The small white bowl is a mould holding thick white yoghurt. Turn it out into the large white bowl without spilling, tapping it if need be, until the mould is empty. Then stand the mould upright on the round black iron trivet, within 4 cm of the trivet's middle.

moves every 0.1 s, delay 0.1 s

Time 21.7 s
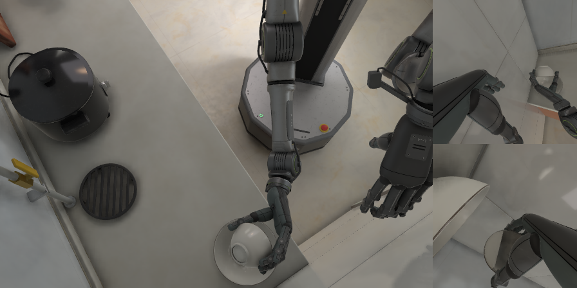C571 R522733261418490444557491418106t512496649i527624648m504617652r483609648l466624622e548697388 L580672291500600500523500597114t518513647i525376648m505376649r485375645l467377622e619681361

R497508498509509483500
R496508498509510482500
R495507498509510481500
R494506498509510480500
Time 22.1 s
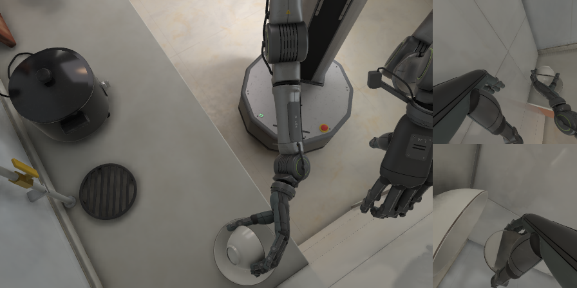C571 R520737260412512454545489411106t512496649i527624648m504617652r483609648l466624622e550694386 L580672291500600500523500597114t518513647i525376648m505376649r485375645l467377622e619681361

R494506499508510480500
R493504499508511480500
R493503500507511479500
R492502501506511479500
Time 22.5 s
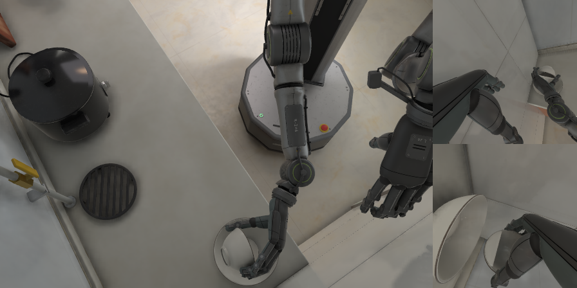C571 R518741259413536467531489406106t512496649i527624648m504617652r483609648l466624622e549690382 L580672291500600500523500597114t518513647i525376648m505376649r485375645l467377622e619681361

R492500501505510479500
R492499502505510479500
R492497502504510478500
R491497503504510478500
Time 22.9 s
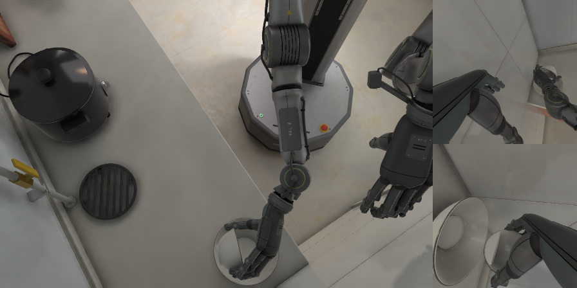C571 R515743260421559480516489402106t512496649i527624648m504617652r483609648l466624622e546686378 L580672291500600500523500597114t518513647i525376648m505376649r485375645l467377622e619681361

R489496504503511479500
R488495506502511479500
R483495510501512479500
R478494513500513480500
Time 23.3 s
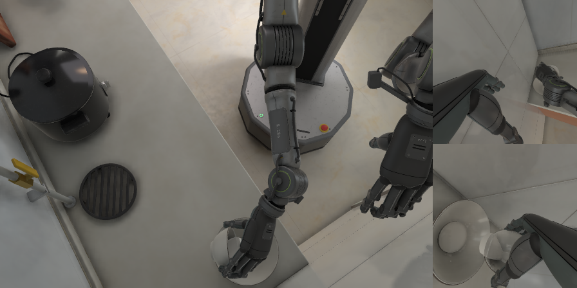C571 R512743261436577491501489401106t512496649i527624648m504617652r483609648l466624622e541685376 L580672291500600500523500597114t518513647i525376648m505376649r485375645l467377622e619681361

R473494516500514481500
R469495517499515481500
R466494518498515482500
R463494519498515482500
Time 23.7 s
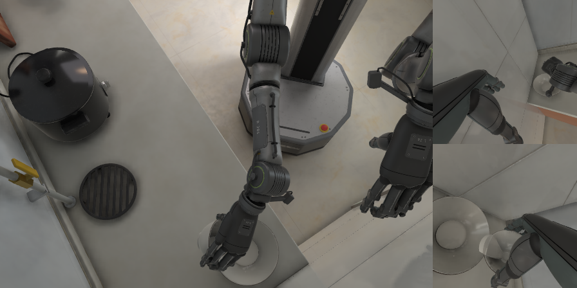C571 R503743267455589499482490402106t512496649i527624648m504617652r483609648l466624622e532687379 L580672291500600500523500597114t518513647i525376648m505376649r485375645l467377622e619681361

R461494520497516483500
R460495521496516483500
R458495522495516484500
R457496523495516484500
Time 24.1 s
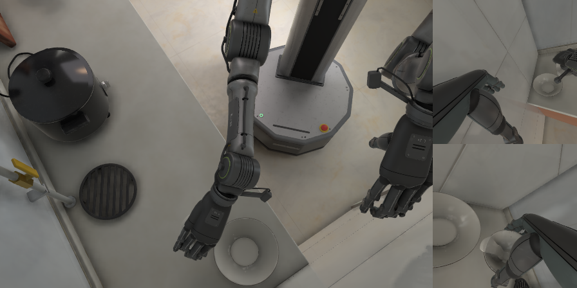C571 R490742273474596502462491408106t512496649i527624648m504617652r483609648l466624622e521689383 L580672291500600500523500597114t518513647i525376648m505376649r485375645l467377622e619681361

R455496524494517484500
R455496523493517485500
R454497524493517486500
R453497524492517486500
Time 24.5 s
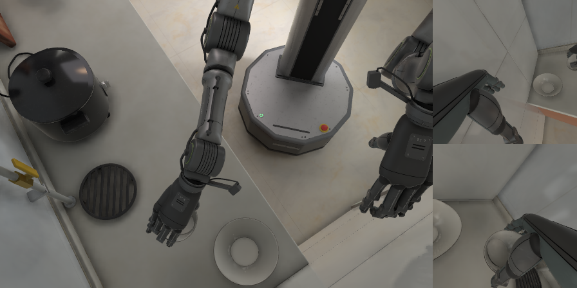C571 R475742281492600498444493418106t512496649i527624648m504617652r483609648l466624622e508691390 L580672291500600500523500597114t518513647i525376648m505376649r485375645l467377622e619681361

R452498525492517487500
R451498526491518487500
R451500526490518488500
R450501526489518488500
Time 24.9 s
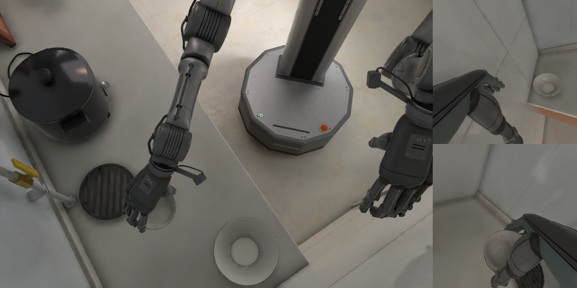C571 R460742289506599488427496431106t512496649i527624648m504617652r483609648l466624622e496692399 L580672291500600500523500597114t518513647i525376648m505376649r485375645l467377622e619681361

R450503527489518489500
R449504527488518490500
R449507527488518491500
R448510527488518491500
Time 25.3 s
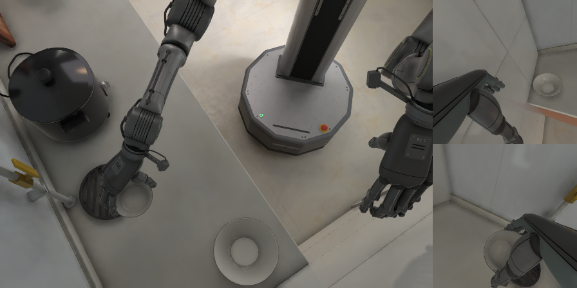C571 R443744297514595472414497449106t512496649i527624648m504617652r483609648l466624622e486692408 L580672291500600500523500597114t518513647i525376648m505376649r485375645l467377622e619681361

R449515527487518492500
R451522526488517493500
R461528522490514495500
R472532516493510497500
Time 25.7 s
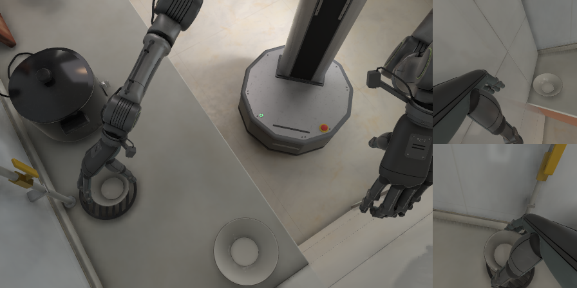C571 R426751304516589457406500466106t512496649i527624648m504617652r483609648l466624622e480692415 L580671291500600500523500597114t518513647i525376648m505376649r485375645l467377622e620681361

R484531510495506499500
R493527505
R499519503
R502511502
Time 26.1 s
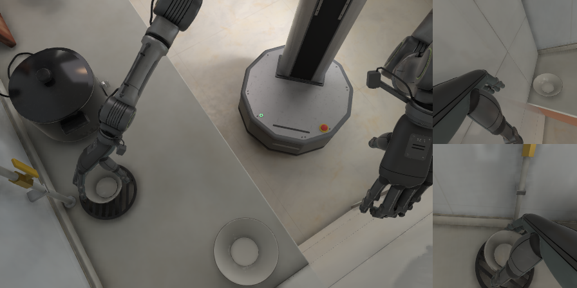C571 R421761306515586452404500471106t512496649i527624648m504617652r483609648l466624622e481691413 L580672291500600500523500597114t518513647i525376648m505376649r485375645l467377622e620681361

hold
hold
hold
R502497501
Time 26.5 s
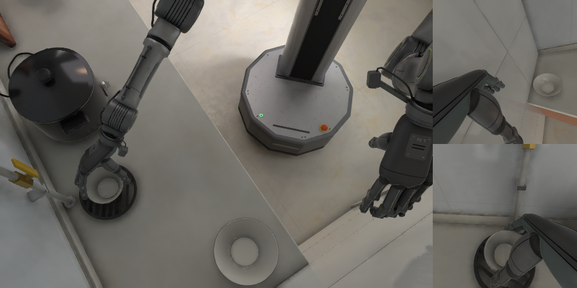C571 R421763307514586452404500471106t512496649i527624648m504617652r483609648l466624622e481691412 L580672291500600500523500597114t518513647i525376648m505376649r485375645l467377622e620681361

hold
hold
hold
hold
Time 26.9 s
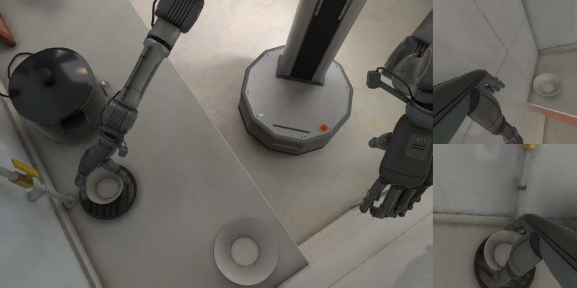C571 R421763306514587452404500471106t512496649i527624648m504617652r483609648l466624622e481691412 L580672291500600500523500597114t518513647i525376648m505376649r485375645l467377622e620681361

R502497500
hold
R503497500
hold
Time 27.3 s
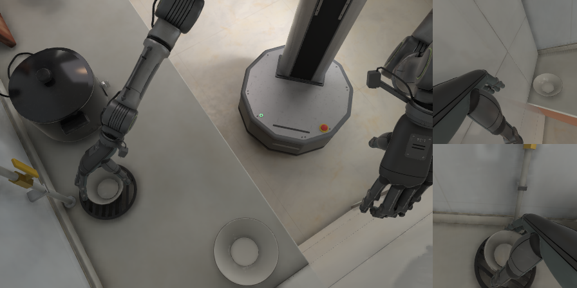C571 R422763306514587452404500471106t512496649i527624648m504617652r483609648l466624622e481691411 L580672291500600500523500597114t518513647i525376648m505376649r485375645l467377622e620681361

hold
hold
R502490502
R502481502
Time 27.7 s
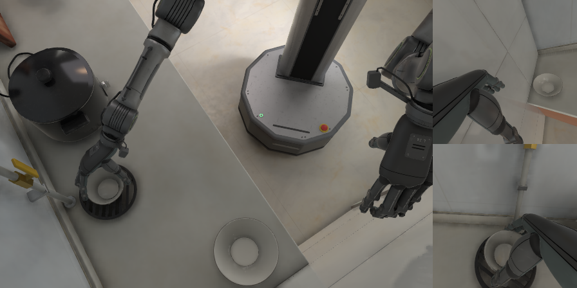C571 R422763306514587452404500471106t512496649i527624648m504617652r483609648l466624622e481691412 L580672291500600500523500597114t518513647i525376648m505376649r485375645l467377622e620681361

R503469501
R506460499500499500500
R510451497500496500500
R516443494500494500500
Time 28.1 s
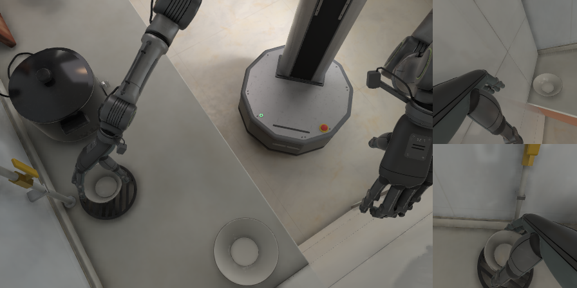C571 R423752306514587452404500470106t512496649i527624648m504617652r483609648l466624622e479692417 L580672291500600500523500597114t518513647i525376648m505376649r485375645l467377622e620681361

R523440490500491500500
R531441487501488500500
R537445483501485500500
R543450479501483500500
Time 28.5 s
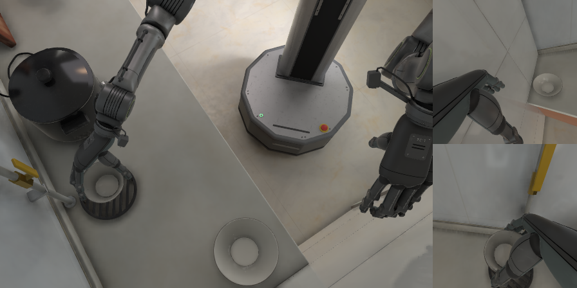C571 R432733301519587455409499459106t512496649i527624648m504617652r483609648l466624622e476691418 L580672291500600500523500597114t518513647i525376648m505376649r485375645l467377622e620681361

R549457477501481500500
R553462475502480501500
R556466473502479501500
R557471472502478502500
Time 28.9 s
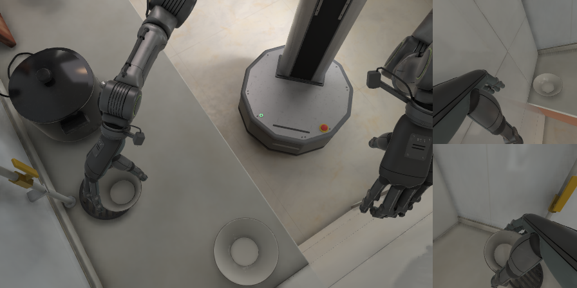C571 R448720293528588462420500440106t512496649i527624648m504617652r483609648l466624622e478688412 L580672291500600500523500597114t518513647i525376648m505376649r485375645l467377622e620681361

R558474472502478503500
R559478472503477503500
R559480471503477504500
R560483470503477505500
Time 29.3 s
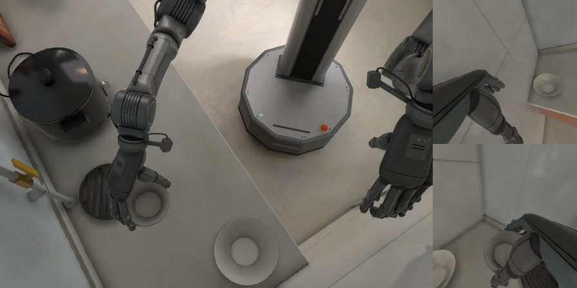C571 R468713283533590473438500422106t512496649i527624648m504617652r483609648l466624622e484685401 L580672291500600500523500597114t518513647i525376648m505376649r485375645l467377622e620681361

R560485470503478506500
R559486471503478507500
R558487472503478508500
R556488473503479509500
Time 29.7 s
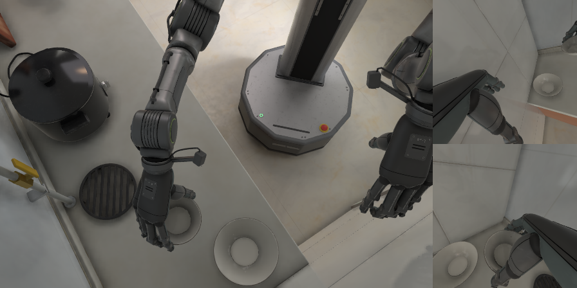C571 R487710273532594485460499408106t512496649i527624648m504617652r483609648l466624622e494680388 L580672291500600500523500597114t518513647i525376648m505376649r485375645l467377622e619681361

R553489475502480510500
R549490476502481512500
R542492480501482513500
R534493484501485513500
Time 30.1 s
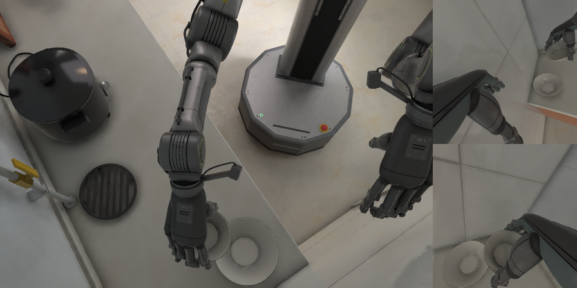C571 R503707265522597494482498402106t512496649i527624648m504617652r483609648l466624622e505674377 L580672291500600500523500597114t518513647i525376648m505376649r485375645l467377622e619681361

R524495490500488512500
R515496494500492511500
R509496498
R504497500500498504500
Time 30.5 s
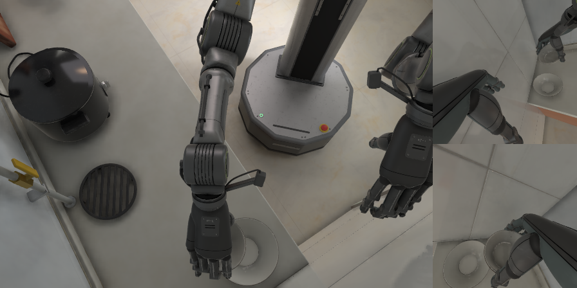C571 R508707262510599497494498400106t512496649i527624648m504617652r483609648l466624622e510671373 L580672291500600500523500597114t518513647i525376648m505376649r485375645l467377622e619681361

hold
hold
hold
hold
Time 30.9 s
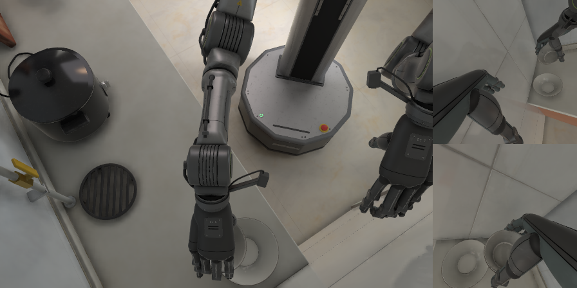C571 R508707261509600497495498400106t512496649i527624648m504617652r483609648l466624622e511671372 L580672291500600500523500597114t518513647i525376648m505376649r485375645l467377622e619681361

hold
hold
R501499502
hold
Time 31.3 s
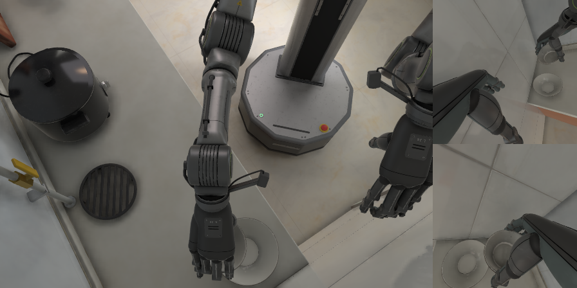C571 R508707261509600497495498400106t512496649i527624648m504617652r483609648l466624622e511671372 L580672291500600500523500597114t518513647i525376648m505376649r485375645l467377622e619681361

hold
hold
hold
R502499501 L502500501
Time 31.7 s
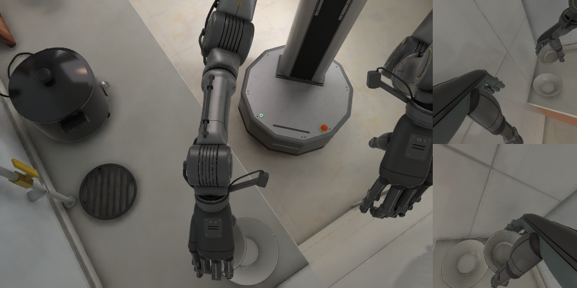C571 R508707261509600497495498400106t512496649i527624648m504617652r483609648l466624622e511671373 L580672291500600500523500597114t518513647i525376648m505376649r485375645l467377622e619681361

R502504501e501501496 L502505501e502505497
R502511501e501509496 L502513501e502513497
R502520502e501518497 L502521501e502521498
R501527501e501522497 L501528501e502527500
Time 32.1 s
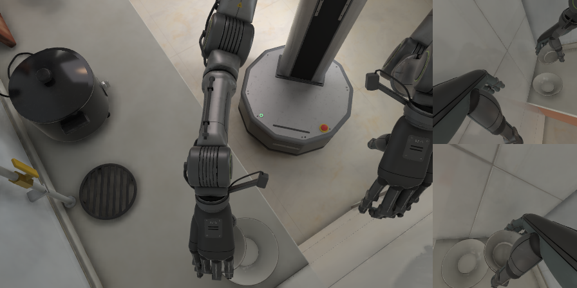C571 R508711261509600497495498400106t512496649i527624648m504617652r483609648l466624622e511675372 L580675291500600500523500597114t518513647i525376648m505376649r485375645l467377622e619685361

R501531501e502524498 L501532501e502530501
R501530502e501524497 L501531502e502530500
R502528502e501524498 L501529502e502529499
R502525502e501524497 L502527502e502527498
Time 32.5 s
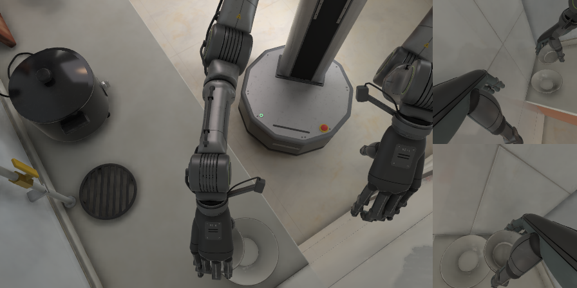C571 R508722261509600497495498400106t512496649i527624648m504617652r483609648l466624622e511684373 L580686291500600500523500597114t518513647i525376648m505376649r485375645l467377622e619695362

R502525502e501523497 L502526502e502527497
R501525501e501523497 L502527501e502527498
R501524501e501522497 L501525501e502526497
R501525501e501522497 L501526501e502526497
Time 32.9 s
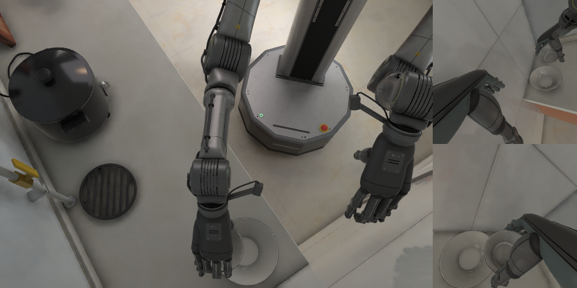C571 R508731261509600497495498400106t512496649i527624648m504617652r483609648l466624622e511694373 L580696291500600500523500597114t518513647i525376648m505376649r485375645l467377622e619705362

R501524501e501522497 L501525501e502526497
R501523502e501523497 L502525501e502526497
R502520502e500522496 L502521501e502524495
R502513502e500517496 L502515501e502518494
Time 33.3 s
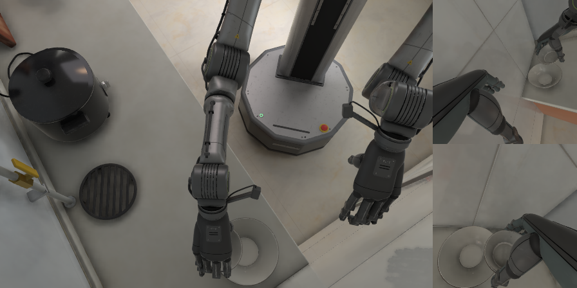C571 R508739261509600497495498400106t512496649i527624648m504617652r483609648l466624622e511703373 L580704291500600500523500597114t518513647i525376648m505376649r485375645l467377622e619713361

R502506501
hold
hold
R501499502
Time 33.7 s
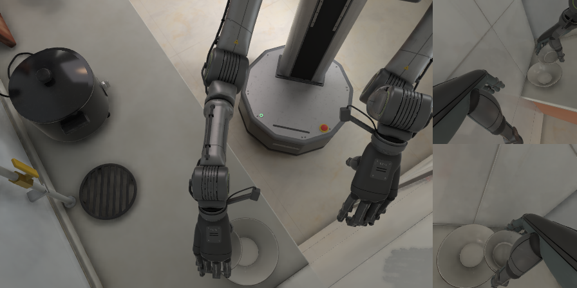C571 R508741261509600497495498400106t512496649i527624648m504617652r483609648l466624622e511706372 L580706291500600500523500597114t518513647i525376648m505376649r485375645l467377622e619716360

hold
L501500501
hold
R502498501499498504500
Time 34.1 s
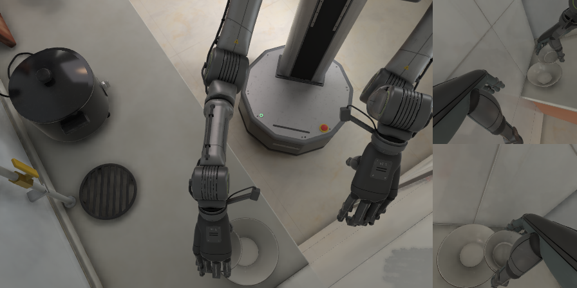C571 R508742261509600497495498400106t512496649i527624648m504617652r483609648l466624622e511706372 L580706291500600500523500597114t518513647i525376648m505376649r485375645l467377622e619716361

R504498500499496509500
R506498498499494514500
R507498497499492518500
R508498497498491520500
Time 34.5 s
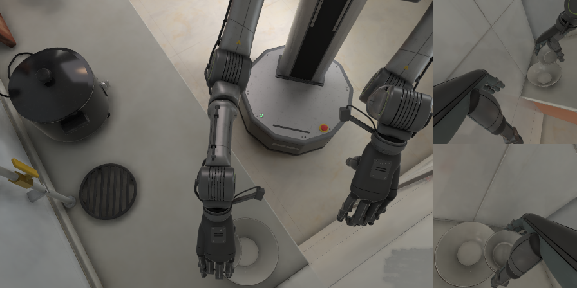C571 R508742261496600496501496400106t512496649i527624648m504617652r483609648l466624622e514706372 L580706291500600500523500597114t518513647i525376648m505376649r485375645l467377622e619716361

R509499497497490521500
R508500498497490522500
R509501498496490522500
R509501499496490521500
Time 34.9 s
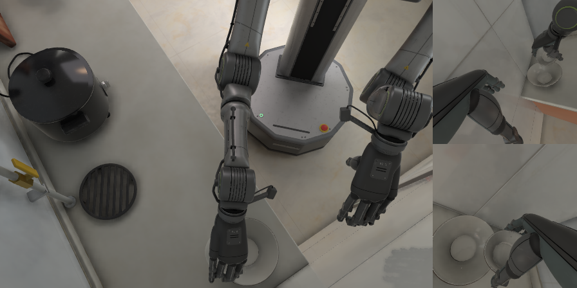C571 R510742259473596492513495401106t512496649i527624648m504617652r483609648l466624622e521710372 L580706291500600500523500597114t518513647i525376648m505376649r485375645l467377622e619716361

R511501500495490521500
R510500500494490521500
R511500501494491521500
R511500501493491521500
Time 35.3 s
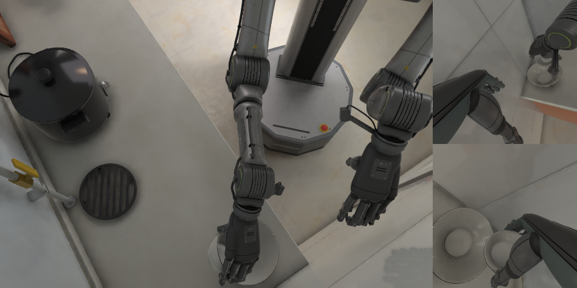C571 R512743258452586482526494404106t512496649i527624648m504617652r483609648l466624622e528716375 L580706291500600500523500597114t518513647i525376648m505376649r485375645l467377622e619716361

R511499502493490521500
R511500503492490520500
R510499503492490520500
R510499504491490520500
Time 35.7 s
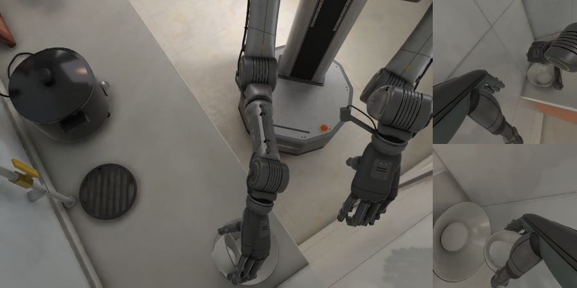C571 R514742258436571469538494408106t512496649i527624648m504617652r483609648l466624622e535723380 L580706291500600500523500597114t518513647i525376648m505376649r485375645l467377622e619716361

R510499504490490519500
R510499505490491519500
R510498505489491519500
R510498505489490519500
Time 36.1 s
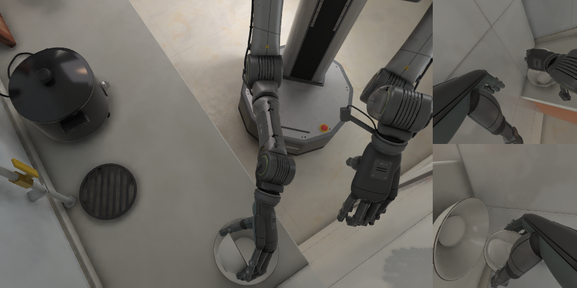C571 R517741258427551454550494413106t512496649i527624648m504617652r483609648l466624622e541731387 L580706291500600500523500597114t518513647i525376648m505376649r485375645l467377622e619716361

R509498506488490518500
R508497506488490518500
R507496507487490517500
R507496507487490517500
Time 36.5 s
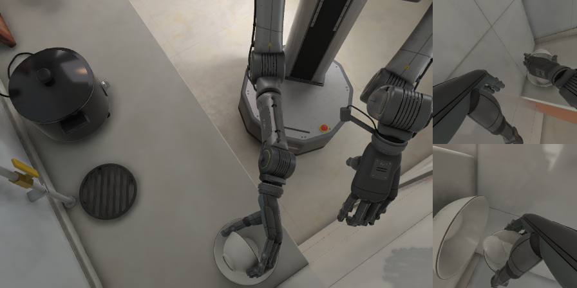C571 R520740259425528440561494421106t512496649i527624648m504617652r483609648l466624622e544737395 L580706291500600500523500597114t518513647i525376648m505376649r485375645l467377622e619716361

R507496507486490517500
R506495507485491516500
R505494507485491516500
R504494508485490515500
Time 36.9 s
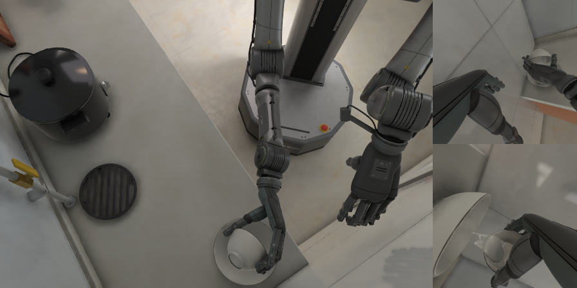C571 R522738260429503430570494429106t512496649i527624648m504617652r483609648l466624622e544742401 L580706291500600500523500597114t518513647i525376648m505376649r485375645l467377622e619716360

R504492508485490515500
R503492508484490515500
R502490508484490514500
R501490508483490514500
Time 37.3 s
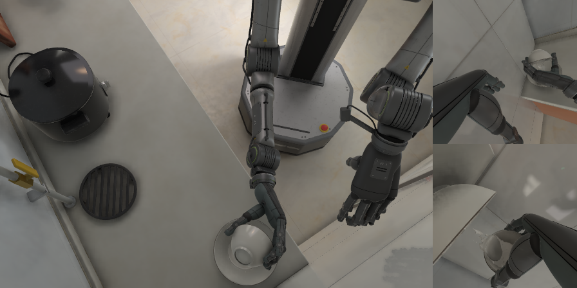C571 R524735262439479424579495439106t512496649i527624648m504617652r483609648l466624622e540744404 L580706291500600500523500597114t518513647i525376648m505376649r485375645l467377622e619716360

R501489508483490513500
R500489507483490512500
R500488506483490512500
R499489505484491510500
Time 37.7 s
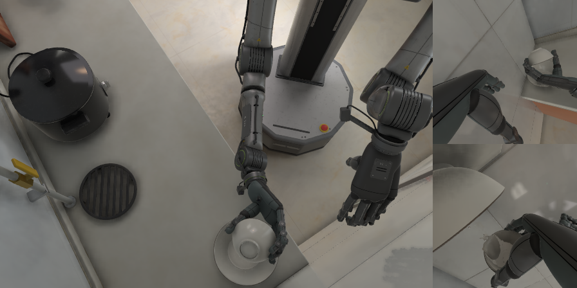C571 R524731264453456424586496449106t512496649i527624648m504617652r483609648l466624622e534743404 L580706291500600500523500597114t518513647i525376648m505376649r485375645l467377622e619716361

R499489504485493509500
R499490503488494507500
R500492502490495505500
R501494502494497504500
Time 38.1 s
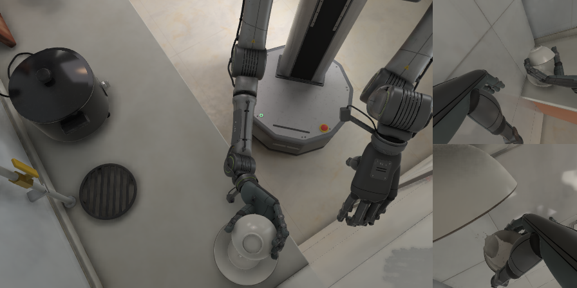C571 R524727265464441428590497457106t512496649i527624648m504617652r483609648l466624622e529740399 L580706291500600500523500597114t518513647i525376648m505376649r485375645l467377622e619716361

hold
hold
R501497501
hold
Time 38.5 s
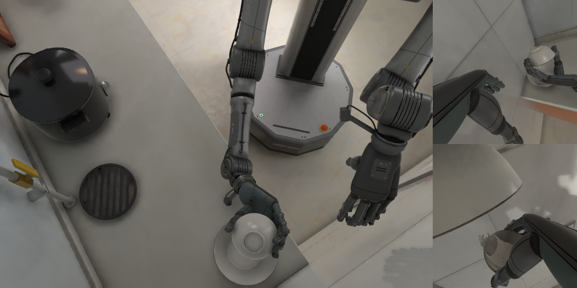C571 R525727265466438429591498458106t512496649i527624648m504617652r483609648l466624622e528739398 L580706291500600500523500597114t518513647i525376648m505376649r485375645l467377622e619716361

hold
hold
hold
hold
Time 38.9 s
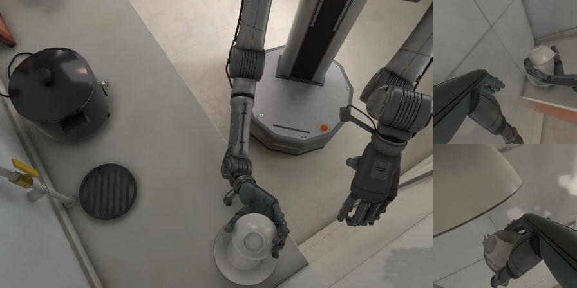C571 R524727265466438429591498458106t512496649i527624648m504617652r483609648l466624622e528739398 L580706291500600500523500597114t518513647i525376648m505376649r485375645l467377622e619716361

hold
hold
hold
hold
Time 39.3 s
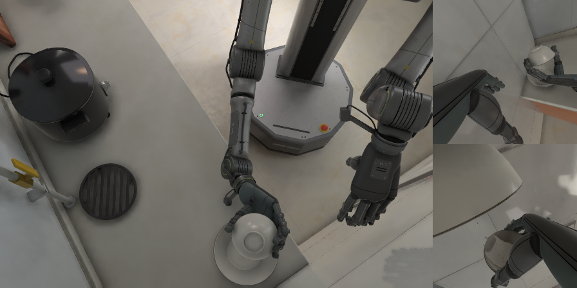C571 R524727265466438429591498458106t512496649i527624648m504617652r483609648l466624622e528739398 L580706291500600500523500597114t518513647i525376648m505376649r485375645l467377622e619716361

hold
hold
hold
hold
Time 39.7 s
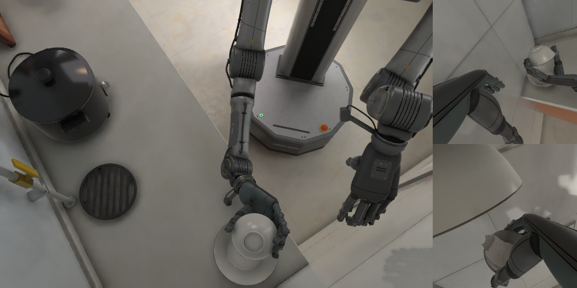C571 R525727265466438429591498458106t512496649i527624648m504617652r483609648l466624622e528739398 L580706291500600500523500597114t518513647i525376648m505376649r485375645l467377622e619716361

hold
hold
hold
hold
